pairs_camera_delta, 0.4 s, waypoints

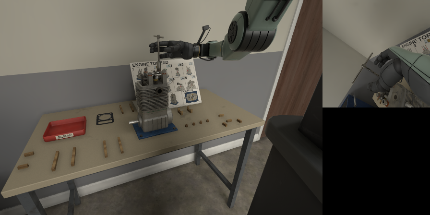R -6 -253 712, -71 33 -62, -70 -30 65, 70, tips 19 12 149, 31 101 150, 8 101 150, -13 48 80. Base. Camera 1218, -1 -90 -45

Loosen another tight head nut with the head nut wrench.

position x=+39 y=-27 z=+28 rotation rx=+3.7 ry=+10.6 rz=-7.3 thumb thumb_x=+0 thumb_y=+0 thumb_z=+0 index index_x=+0 index_y=+0 index_z=+0 middle middle_x=+0 middle_y=+0 middle_z=+0 ring ring_x=+0 ring_y=+0 ring_z=+0 | base forward=+0 left=+0 turn_left=+0.0
